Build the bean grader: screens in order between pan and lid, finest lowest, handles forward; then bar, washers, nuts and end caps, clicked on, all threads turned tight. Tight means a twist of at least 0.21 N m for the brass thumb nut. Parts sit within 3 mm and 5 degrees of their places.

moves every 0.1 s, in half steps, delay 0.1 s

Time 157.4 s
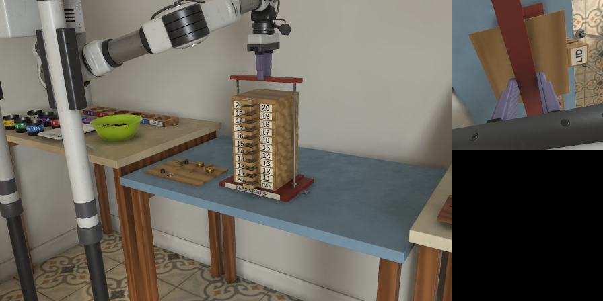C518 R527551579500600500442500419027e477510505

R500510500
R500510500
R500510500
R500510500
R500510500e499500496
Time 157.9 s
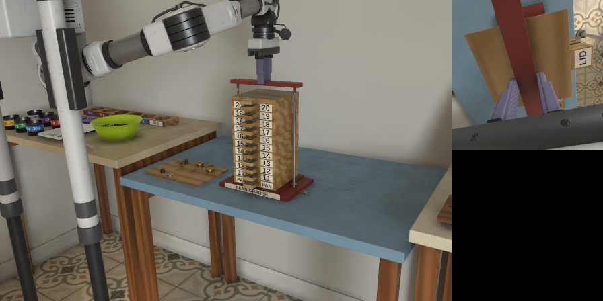C518 R527554579500600500442500419027e477511504

R500512500e499500496
R500510500
R498510501
R498510501
R500510500
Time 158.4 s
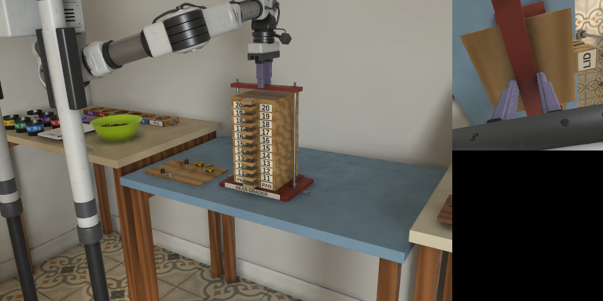C518 R527557579500600500442500419027e477512504

R500510500
R500516500
R500500500
hold
hold
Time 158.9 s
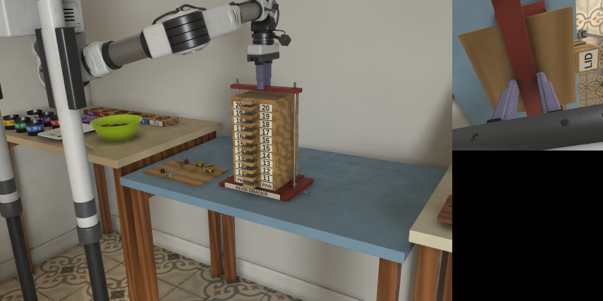C518 R526557579500600500442500419027e477512504

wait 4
R500502500
hold
R500504500
hold
R499504498
hold
R501506497
R501506497501500502500
R502504499
hold
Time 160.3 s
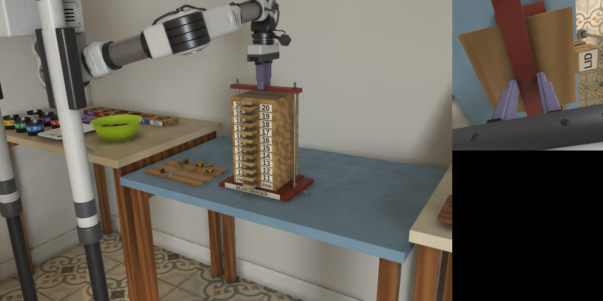C518 R527557579500600500442500419027e477513504

R503506501
R501502502
R498500501
hold
R499500498
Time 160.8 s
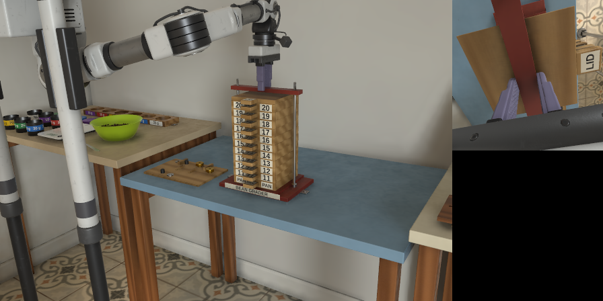C518 R527559579499600500442500419027e478513504

hold
R500500500
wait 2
R500502500
R500506500
R500510500
R500510500500500500517
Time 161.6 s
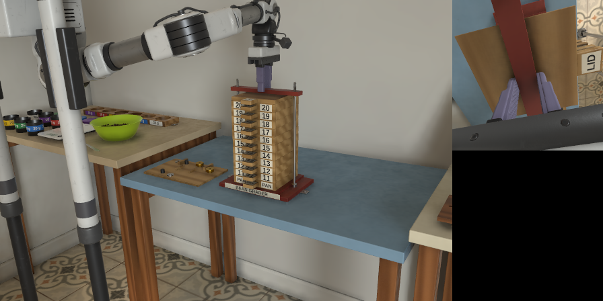C518 R527559579500600500442500419027e478514504

hold
hold
hold
hold
hold
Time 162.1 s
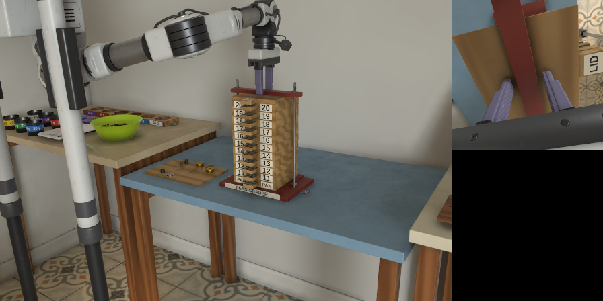C518 R527561579500600500442500419044e478515504

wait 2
R498476501
R494452502500500500497
R473438518499502498500e493462509
R450444537500504500500e492458513
R426464554500506500500
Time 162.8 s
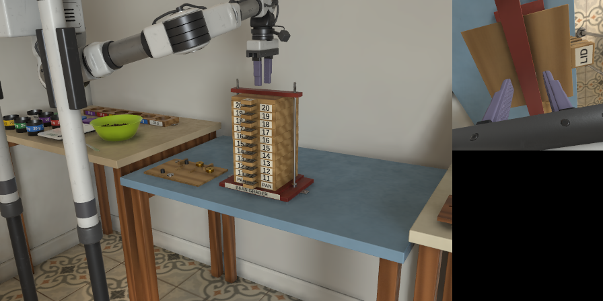C518 R523551582500600500441500419041e477508505

R414490563500506500500
R413518565500506500500e506498521
R417538564500506500500e509504526
R422558560e512512528
R427570556500504500500e513518531
